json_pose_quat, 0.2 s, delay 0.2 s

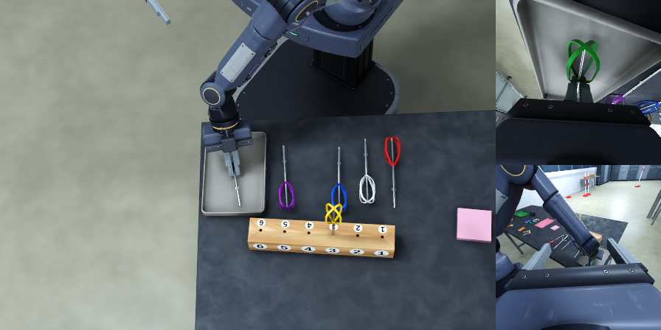R 406 -46 342, 29 93 -24, 95 -30 0, 110. L 564 163 20, 35 36 -87, -72 70 0, 5. Camera 1190 859 1786, -33 -34 -88, -60 80 -8
{"right": {"position": [0.406, -0.046, 0.342], "rotation": [0.364, -0.634, -0.466, -0.498], "gripper": 0.110}, "left": {"position": [0.564, 0.163, 0.020], "rotation": [0.238, -0.377, 0.890, 0.100], "gripper": 0.005}}

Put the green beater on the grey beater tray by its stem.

{"left": {"rotation": [0.237, -0.377, 0.890, 0.099], "gripper": 0.024}}
